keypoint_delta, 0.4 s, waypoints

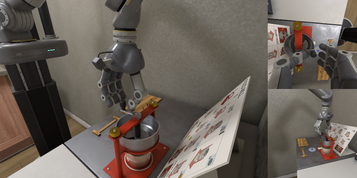R -41 211 390, -9 99 4, -77 -10 63, 40, tips 0 -32 176, 30 30 178, 0 31 179, -30 30 178. Base. Camera 426, -2 41 91, 100 5 0

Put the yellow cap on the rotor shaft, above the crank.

R507467542502501497495500502t500500500i500500500m500500500r500500500 B500500500
